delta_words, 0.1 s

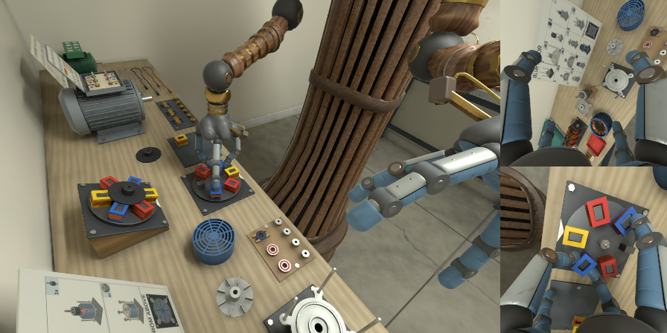R -65 541 606, 1 99 -16, -100 0 -6, 26, tips 0 -23 179, 115 0 177, 0 23 179, -115 0 177. L 207 235 134, -57 77 -28, -19 20 96, 195, tips 0 110 179, 110 0 179, 0 -110 179, -110 0 179. Base. Camera 590, 6 67 74, 100 -8 0

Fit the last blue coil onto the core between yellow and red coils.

R left 1 down 6 away 1 close 15t500511494i500500500m500484492r500500500 L right 0 B500500500
